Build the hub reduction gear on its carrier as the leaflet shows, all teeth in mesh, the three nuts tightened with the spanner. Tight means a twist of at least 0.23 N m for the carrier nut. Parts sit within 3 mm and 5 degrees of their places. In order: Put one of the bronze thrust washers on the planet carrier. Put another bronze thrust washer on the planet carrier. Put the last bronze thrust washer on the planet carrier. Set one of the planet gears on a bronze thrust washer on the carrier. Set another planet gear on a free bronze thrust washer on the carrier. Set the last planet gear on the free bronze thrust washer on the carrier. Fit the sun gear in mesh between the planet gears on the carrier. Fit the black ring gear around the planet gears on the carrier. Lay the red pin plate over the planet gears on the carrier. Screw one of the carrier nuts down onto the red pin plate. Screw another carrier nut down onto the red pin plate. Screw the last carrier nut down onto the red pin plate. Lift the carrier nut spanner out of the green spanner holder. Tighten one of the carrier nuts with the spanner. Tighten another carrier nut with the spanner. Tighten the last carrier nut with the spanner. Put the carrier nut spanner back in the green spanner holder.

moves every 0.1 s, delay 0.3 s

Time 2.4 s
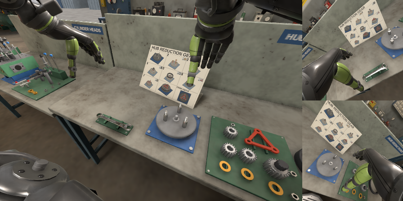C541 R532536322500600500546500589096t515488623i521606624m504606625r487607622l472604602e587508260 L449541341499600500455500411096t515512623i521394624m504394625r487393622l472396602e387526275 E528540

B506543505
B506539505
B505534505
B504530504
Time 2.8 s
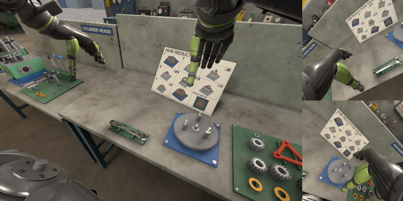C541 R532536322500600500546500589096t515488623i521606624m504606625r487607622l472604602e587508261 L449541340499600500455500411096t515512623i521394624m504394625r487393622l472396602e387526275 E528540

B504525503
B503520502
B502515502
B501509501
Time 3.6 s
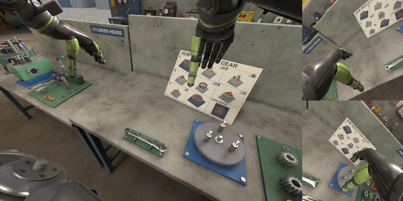C541 R532536322500600500546500589096t515488623i521606624m504606625r487607622l472604602e585508262 L449541340499600500455500411096t515512623i521394624m504394625r487393622l472396602e385525276 E528540

hold
E499500
R501499499 E484504
R502499498 E456512
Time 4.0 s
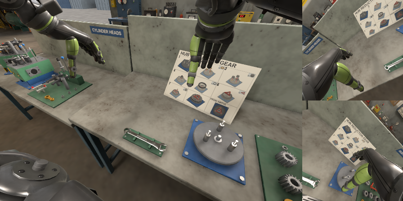C540 R531536322500600500546500589096t515488623i521606624m504606625r487607622l472604602e584508263 L449541341499600500455500411096t515512623i521394624m504394625r487393622l472396602e384526277 E528540

E422521
E397528
E389530
E401526
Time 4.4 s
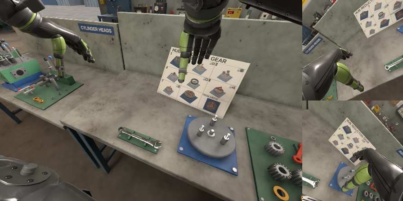C541 R526535324500600500540500591096t515488623i521606624m504606625r487607622l472604602e582508268 L442541337499600500461500408096t515512623i521394624m504394625r487393622l472396602e382525269 E524541

E430519
hold
hold
hold
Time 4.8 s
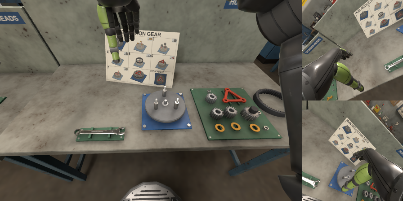C549 R476532326500600500493500600096t515488623i521606624m504606625r487607622l472604602e553505303 L396537298499600500509500400096t515512623i521394624m504394625r487393622l472396602e375522210 E496549

hold
hold
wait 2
Rm500498500
Ri498500500m500481499r500489501l500498501
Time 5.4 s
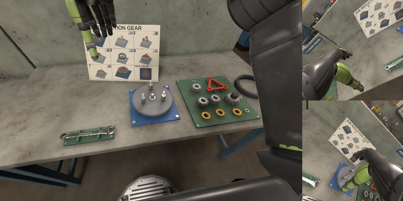C550 R468532323500600500484500599096t515488623i521606624m504606625r487607622l472604602e546504307 L390537289499600500517500402096t515512623i521394624m504394625r487393622l472396602e377522199 E491550

Ri496500500m500456485r500458494l502476507
Ri495500500m502444462r502436467l506446496
Rm502458456r503449447l507439468
Ri498500500m502482468r502476456l504462454
Rl502488463
Rm500499494l500500483
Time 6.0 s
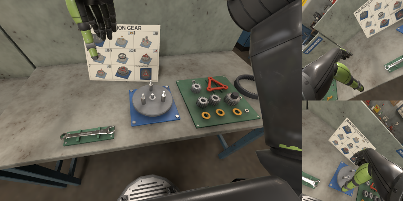C550 R468532323500600500484500599080t515488623i517606624m504562610r488563614l474578609e546504307 L390537289499600500517500402096t515512623i521394624m504394625r487393622l472396602e377522199 E491550

Rm500500496r500501495l501500494
Rr500500498 Lm500502500
Rr500500498 Li498500500m500519499r500511501l500502501
Rr500500499 Li496500500m500544485r500542494l502524507
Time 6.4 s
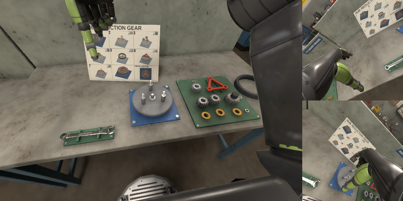C550 R468532323500600500484500599071t515488623i516605624m506544578r490539570l479539562e546504307 L390537289499600500517500402096t515512623i521394624m504394625r487393622l472396602e377522199 E491550

Li495500500m501555462r502564467l506554496
Lm502542456r503552448l507561468
Li498500500m502518468r502524456l504538454
Rr500500499 Ll502512463
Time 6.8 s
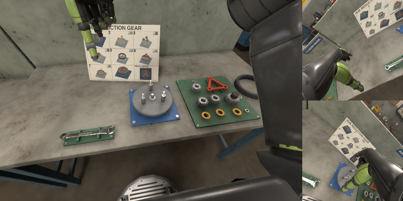C550 R468532323500600500484500599072t515488623i516605624m506544575r490540567l479539559e546504307 L390537289499600500517500402092t515512623i519394624m504415623r487409622l472402605e377522199 E491550

Lm501501494r500500495l500500483
Lm500500496r500499495l501500494
Lr500499496
L501502501500502499500
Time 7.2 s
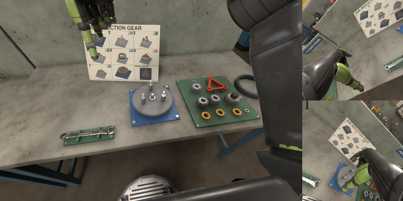C550 R468532323500600500484500599072t515488623i516605624m506544575r490540567l479539559e546504307 L390537289499600500517500402071t515512623i516396624m506456580r490460572l478462570e377522199 E491550

L499506504500504498500
L497511507500507497500
L497515510501510497500
L499520514502513496500e488531517
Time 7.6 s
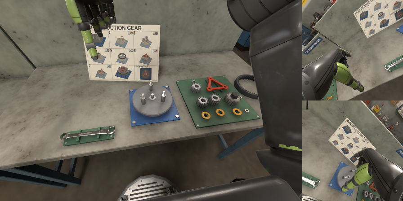C550 R468532323500600500484500599072t515488623i516605624m506544575r490540566l479539559e546504307 L390537289500600500516500401072t515512623i516395624m506456575r490460567l479461559e376523199 E491550

L502525518502516495500e487538524
L506528522502519495500e488540528
L512529527502521496500
L519530530503523497500e494537538
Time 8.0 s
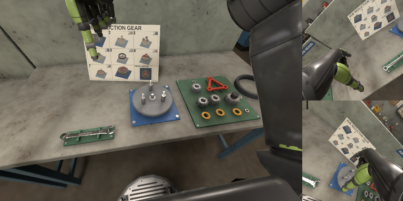C550 R468532323500600500484500599072t515488623i516605624m506544575r490540566l479539559e546504307 L389544293505600501502501400072t515512623i516395624m506456575r490460567l479461559e372532204 E491550

L527531532504524498500e499533538
L533527534505525498500e503531542
L538525533506525499500e507528545
L541521531506525500500e510523544
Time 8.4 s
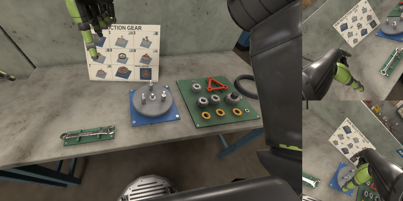C550 R468532323500600500484500599072t515488623i516605624m506544575r490540566l479539559e546504307 L393558304513599501471504404072t515512623i516395624m506456575r490460567l479461559e369550219 E491550

L542517527506523501500e511516539
L541513523507521502500e512513535
L537510518506518502500e513511532
L531507514505514501500e512509526
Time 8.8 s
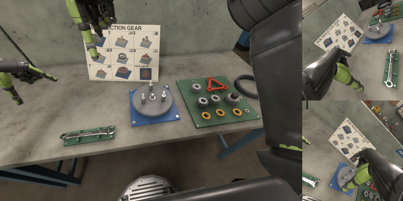C550 R468532323500600500484500599072t515488623i516605624m506544575r490540566l479539559e546504307 L408569319515599503438512423072t515512623i516394624m506456575r490460567l479461559e371562238 E491550

L523504509504510501500e508505516
L514502505503506501500e505502510
L506500501501503500500
hold
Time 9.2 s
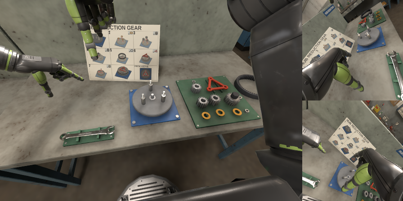C550 R468532323500600500484500599072t515488623i516605624m506544575r490540566l479539559e546504307 L423574328514599507419516444072t515512623i516394624m506456575r490460567l479461559e376567252 E491550

hold
hold
hold
hold
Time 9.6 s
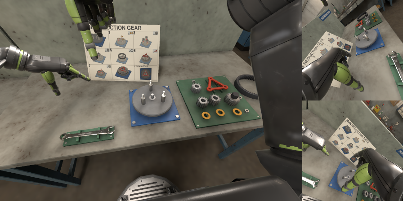C550 R468532323500600500484500599072t515488623i516605624m506544575r490540566l479539559e545504307 L426575330514599508415516450072t515512623i516394624m506456575r490460567l479461559e378567255 E491550

L502497499
L503497499
hold
hold
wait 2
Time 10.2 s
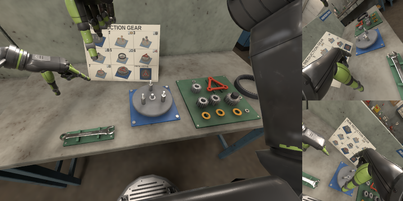C550 R468532323500600500484500599072t515488623i516605624m506544575r490540566l479539559e546504307 L427575330514599508415516449072t515512623i516394624m506456575r490460567l479461559e378567255 E491550

R501500498499500501500
R501502497497500502500
R501504496494500504500e504503502
R500506495492500506500e507503503 L501499499
R499507492489499507500e509505504
R499508489486500509500e511507506
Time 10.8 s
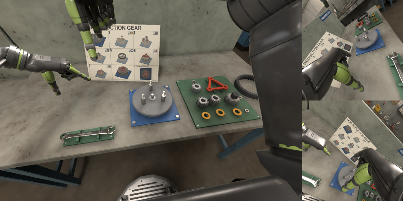C550 R468532323499600498484502599072t515488623i516605624m506544575r490540566l479539559e546505307 L427575330514599508415516449072t515512623i516394624m506456575r490460567l479461559e378567256 E491550

R499508487484501511500e513509506
R498507485481501513500e515510507
R498505483478502514500e518512507
R499501482475504515500e520513507
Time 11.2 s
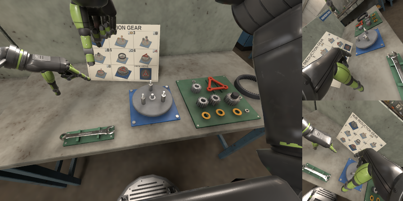C550 R466536319489598481483516597072t515488623i516605624m506544575r490540566l479539559e550507309 L427575330514599508415516449072t515512623i516394624m506456575r490460567l479461559e378567255 E491550

R500498480472505517500e522516507
R500492480469507518500e524517506
R501486481465509518500e525518505
R503480485463511518500e526520504
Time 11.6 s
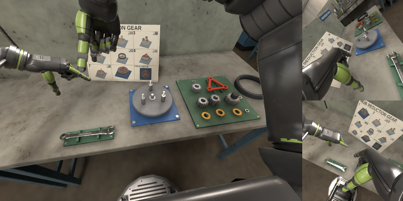C550 R464538311469582453480543588072t515488623i516606624m506544575r490540566l479539559e558512312 L427575330514599508415516449072t515512623i516394624m506456575r490460567l479461559e378567255 E491550

R505474491460512518500e528522503
R508468498457514518500e529522501
R511465506455515517500e530523499
R515464516452517517500e530524497
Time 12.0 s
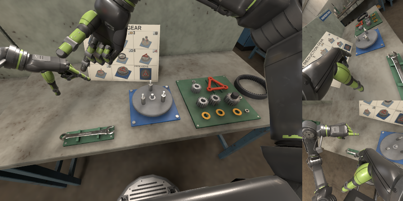C550 R463531302444539427475576560072t515488623i516606624m506544575r490540566l479539559e569519314 L427575330514599508415516449072t515512623i516394624m506456575r490460567l479461559e377567255 E491550

R520465527450518516500e532524494
R526468539448518515500e532526492
R531476548446518514500e530525490
R536486556444519513500e532523486
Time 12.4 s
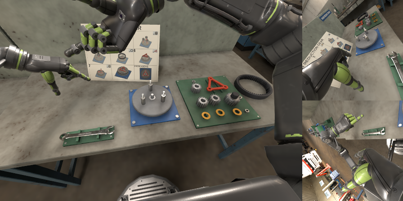C550 R466514305425474439461592509072t515488623i516606624m506544575r490540566l479539559e582528313 L427575330514599508415516449072t515512623i516394624m506456575r490460567l479461559e377567255 E491550

R540498561444518512500e531523484
R544511563443518512500e529520482
R548525561443518511500
R551539557443517510500
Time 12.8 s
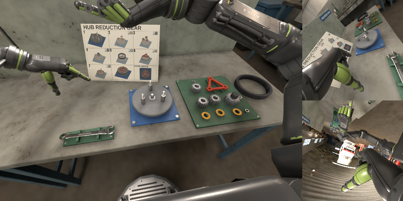C550 R478502328426433502439566456072t515488623i516606624m506544575r490540566l479539559e596538309 L427575330514599508415516449072t515512623i516394624m506456575r490460567l479461559e377567255 E491550

R552549548444517511500
R552559537444517510500
R551565525446516509500
R551566512449517509500e522507472 Le500500500
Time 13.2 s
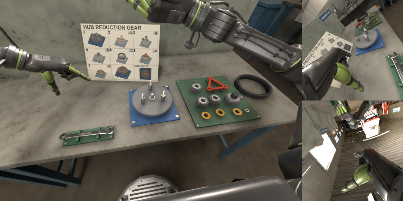C550 R498513358445457572419508442072t515488623i516606624m506544575r490540566l479539559e609546300 L427575330514599508415516449072t515512623i516394624m506456575r490460567l479461559e377567255 E491550

R551564499451518507500e520510471
R549558486455516504500e520504469
R544546476461515502500e517499470
R540536469466514500500e515499470
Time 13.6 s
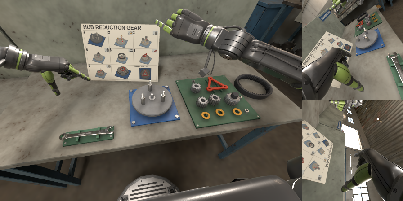C550 R522544371469522592410461479072t515488623i516606624m506544575r490540566l479539559e619550288 L427575330514599508415516449072t515512623i516394624m506456575r490460567l479461559e377567255 E491550

R534527465472511497500e512497473
R530523463475509496500e510495475
R527519463477508495500e508494478
R524515464480507495500e507494480
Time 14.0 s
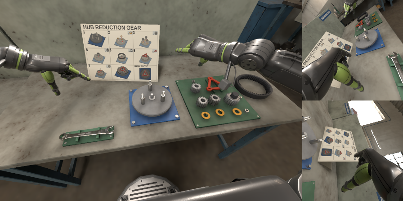C550 R542567361487572568413459526072t515488623i516606624m506544575r490540566l479539559e627551275 L427575330514599508415516449072t515512623i516394624m506456575r490460567l479461559e377567255 E491550

R520512465482505495500
R516509468484504496500
R513506472487504496500
R511504476489503496500
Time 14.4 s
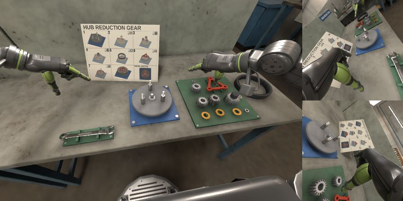C550 R555578344499591541415478548072t515488623i516606624m506544575r490540566l479539559e631549264 L426575330514599508415516449072t515512623i516394624m506456575r490460567l479461559e377567256 E491550

R509503480491502497500
R506502485493501498500
R503501490496501498500
R502500495
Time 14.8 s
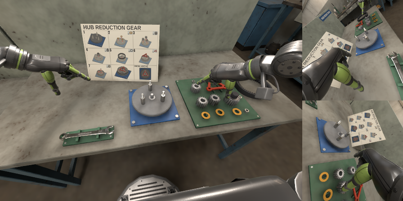C550 R562581331507598521417494556072t515488623i516606624m506544575r490540566l479539559e633547258 L426575330514599508415516449072t515512623i516394624m506456575r490460567l479461559e377567256 E491550

hold
hold
hold
hold
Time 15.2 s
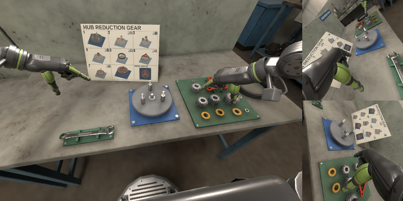C550 R564582326510599514418500558072t515488623i516606624m506544575r490540566l479539559e633546256 L427575330514599508415516449072t515512623i516394624m506456575r490460567l479461559e377567256 E491550

hold
R500498499
hold
R500498499
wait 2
R500509498499499500500t500505501i500495501 Lt500495501i500505501
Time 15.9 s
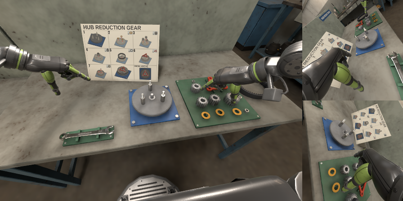C550 R564582326510599514418500558072t515488623i516606624m506544575r490540566l479539559e633546256 L426575330514599508415516449072t515512623i516394624m506456575r490460567l479461559e377567256 E491550

R501521497t500512501i500489501 L500499500t500488501i500511501
R502531497t500513501i500487501 L501499501t500487501i500513501
R502537497499500500500t500512498i499486494 L501499501501500500500t500487500i500513500
R501537497t500510493i500487487 Lt500488500i500513500
R500533498t500513485i500488483 L500500500t500487500i500513500
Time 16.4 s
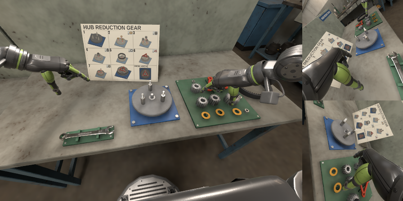C550 R564585326510599513418500557067t515491624i516602625m506544575r490540566l479539559e633546255 L426575330514599508415516449067t515509624i516398625m506456575r490460567l479461559e377567256 E491550

R500529498t501512491i500496498m500500499 L500500500500500499500t500487500i500513500
R500525498t500514496i501489499m500500497r500501498l500501498 L501500501t500488500i500512500
R500514499t500502494i500499496m500499500r500501500l500500501 Lt500490500i500506500
R500504499t500505496i501493495m500500499r500500499l500500499 Lt500493500i500504500
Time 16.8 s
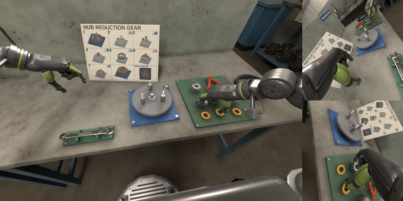C550 R565602325510599512418501557037t515510618i515580613m506544575r490540566l479539559e633546254 L427575331514599509415517450039t515491624i516417625m506456575r490460567l479461559e377567256 E491550

Rt501511494i502490495m500500497r500500497l500500498 Lt500498500i499503500
Rt500496498i500504498m500500501r500500501l500500501 Lt500501500i499500500
Ri499507499r500500501 Lt500493499i500508499m500500499r500500498l500500499
Rr500500502l500500502 Lt500499500i500501500r500500499l500499500
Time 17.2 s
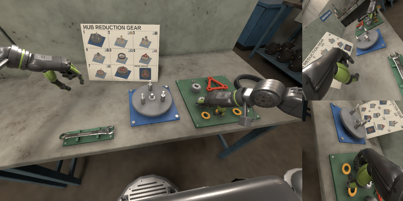C550 R565610325510599512418501557025t516519609i516575609m506543574r490541566l479539559e633547255 L427575331515599509415517450021t515478624i516428625m506456575r490460567l479461559e377568256 E491550

L499499499t501491498i501509498m500500499r500500499l500500499
Rt500499500 L498499499t500502500i500498500m500500501r500500501l500500501
Lm500500501
Li499496501
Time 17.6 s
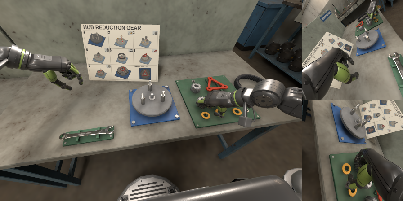C550 R565610325510599512418501557027t516517607i516577608m506543574r490540566l478539560e633547255 L427575331515598509415517450016t515475624i515432625m506456574r490460566l479461559e377568256 E491550

hold
hold
R499509499500499501500
R499518499501499501500
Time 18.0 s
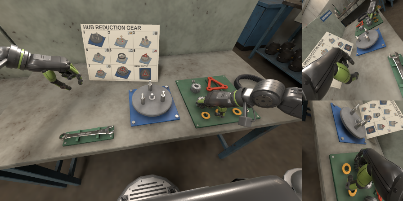C550 R565609325510599512418501557030t516515607i516578608m506543574r490540566l478539560e633547255 L427575331515598509415517450017t515475624i515431625m506456575r490460566l478461560e377568256 E491550

R499519499
R500514499
R500507499
hold
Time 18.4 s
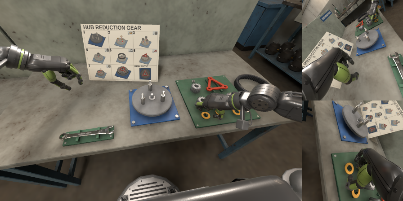C550 R565615325509599513417500556030t516515607i516578608m506543574r490540566l478539560e633547255 L427575331515598509415517450017t515476624i515431625m506456575r490460566l478461560e377568256 E491550

hold
Rt501504500i501496500
Rt501505499
Ri501495499
Rt500504500i500495500
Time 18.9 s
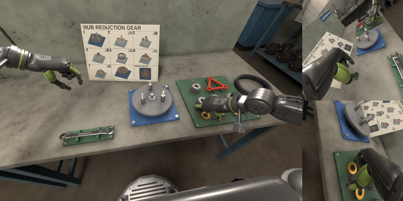C550 R565618325509599513417500556030t516515607i516578608m506543574r490540566l478539560e633548256 L427575331515599509415517450017t515476624i515431625m506456575r490460566l478461560e377568256 E491550

Rt500503500i500495500
Ri500495500
Rt500498500i500499500
Rt500501499i501497499m500500498r500500499l501500499
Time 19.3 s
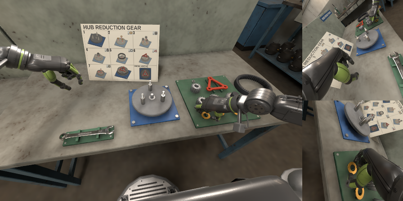C550 R565618325509599513417500556021t517521607i517572608m506543574r490540566l478539560e633548256 L427575331515599509415517450017t515476624i515431625m506456575r490460566l478461560e377568256 E491550

Rt500503499m500500497r500500497l501500497
Ri501495498m500500497
Rt500504499m500500497r500500497
Rm500500497r500500497l501500498
Rm500500497l501501498
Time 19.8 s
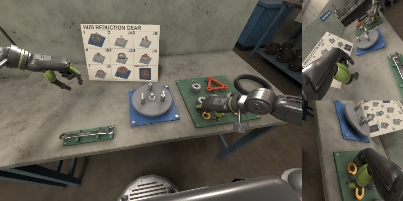C550 R565617325509599513417500556021t517520607i517570608m506543573r490540565l479539559e633548256 L427575331515598509415517450017t515476624i515431625m506456575r490460566l478461560e377568256 E491550

Rm500500497r500500497l500501498
R500495499m500500497l500500498
R500491500
R500486500m500501498r500501498l500501498
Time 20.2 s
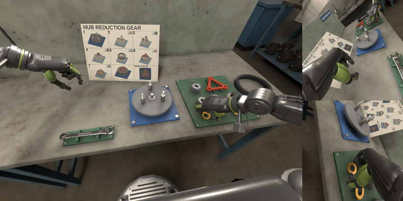C550 R565617325509599513417500556021t517521607i517570608m506543569r490540561l479539555e633548256 L427575331515598509415517450017t515476624i515431625m506456575r490460566l478461560e377568256 E491550

R499481499
R499471499
R497462500m500500499r500501499
R485462502498500501500
